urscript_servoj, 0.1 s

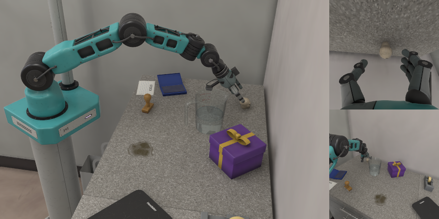R joints -43 61 57 0 25 -92, 592 528 72, 45 41 -79, -70 71 -2, 72, tips 0 -44 122, 19 43 123, 0 43 123, -19 43 123. Camera 1168 -678 869, -52 65 -56, 78 63 0
servoj([-0.7450, 1.0634, 0.9953, -0.0015, 0.4294, -1.6084])
rq_move(82)
set_thumb([0.000, -0.044, 0.122])
set_index([0.019, 0.043, 0.123])
set_middle([0.000, 0.043, 0.123])
set_ring([-0.019, 0.043, 0.123])

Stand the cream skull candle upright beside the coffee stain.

servoj([-0.7497, 1.1859, 0.7906, 0.0021, 0.5108, -1.6060])
rq_move(125)
set_thumb([0.000, -0.034, 0.122])
set_index([0.019, 0.031, 0.123])
set_middle([0.000, 0.033, 0.123])
set_ring([-0.019, 0.031, 0.123])
